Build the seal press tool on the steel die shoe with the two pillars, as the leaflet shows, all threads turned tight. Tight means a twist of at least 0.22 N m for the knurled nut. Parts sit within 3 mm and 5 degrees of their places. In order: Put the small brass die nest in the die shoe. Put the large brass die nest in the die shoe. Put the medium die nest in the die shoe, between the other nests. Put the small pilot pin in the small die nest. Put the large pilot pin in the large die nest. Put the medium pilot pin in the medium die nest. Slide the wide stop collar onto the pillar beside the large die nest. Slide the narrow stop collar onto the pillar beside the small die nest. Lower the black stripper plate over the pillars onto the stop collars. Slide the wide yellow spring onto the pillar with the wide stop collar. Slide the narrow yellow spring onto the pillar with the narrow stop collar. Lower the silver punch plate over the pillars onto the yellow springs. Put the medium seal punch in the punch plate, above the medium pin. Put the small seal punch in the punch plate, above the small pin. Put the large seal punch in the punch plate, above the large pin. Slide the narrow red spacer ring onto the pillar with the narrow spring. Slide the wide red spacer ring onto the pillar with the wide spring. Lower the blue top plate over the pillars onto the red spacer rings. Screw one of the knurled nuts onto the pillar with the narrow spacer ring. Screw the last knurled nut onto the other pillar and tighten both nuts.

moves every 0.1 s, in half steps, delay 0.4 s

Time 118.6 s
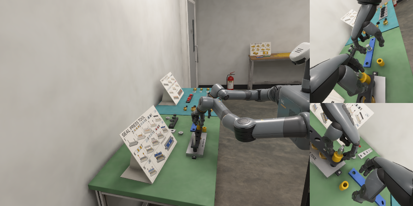C518 R576654589500600500401500511051t517512624i527580625m506580625r487540566e686626606 L561650565500600500536500407037t517479623i526425624m506425624r487458558e590608454

R501508498t500501500i500499500m500499500r500500501 L491416455500486500500e486462466
Rt500505500i500496500m500497500r500501500 L485428430500484500500e481466443
Rt500499501i500501500m500501501r500500501 L480446412498482499500
Ri500501500 L479458403499482497500
Rt500499500m500502500 L478470400499482497500
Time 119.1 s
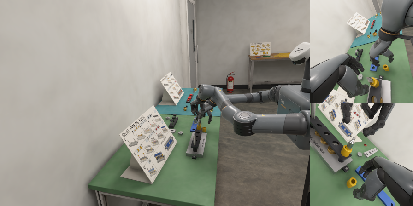C518 R577661588501600499400501508042t517518623i526576625m506575624r487540566e688628605 L560629560500600500542500409041t517482623i526425624m506424624r487460566e588599451

L477478396498482499500
L477484396498482499500
L477490396498484499500e507500414
R500500500 L476494393498482499500e513498414
L476496393498482499500e519500416
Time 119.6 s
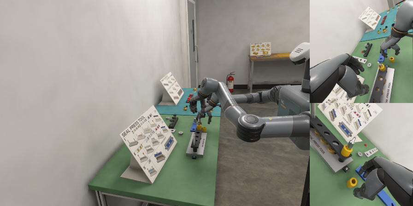C518 R577661588501600499400501508043t517517624i526577625m506576625r487540567e688629605 L554618534500600500557500418041t517482623i526425624m506424624r487460566e585597429

L478500394501482498500e522504419
L478504394499482497500e529502419
L478506394498482499500
L477508396498482499500
L477514398498482499500
